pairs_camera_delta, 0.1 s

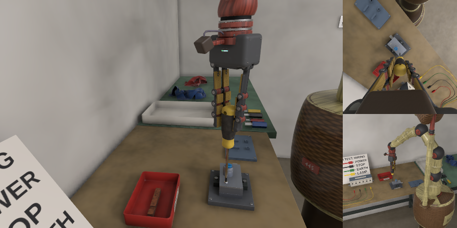R 131 12 479, 5 93 36, 59 27 -76, 31. Camera 412, -4 -93 -36

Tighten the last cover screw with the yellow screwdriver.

position x=-1 y=-5 z=-2 rotation rx=-0.1 ry=-9.5 rz=-3.3 grip=-30
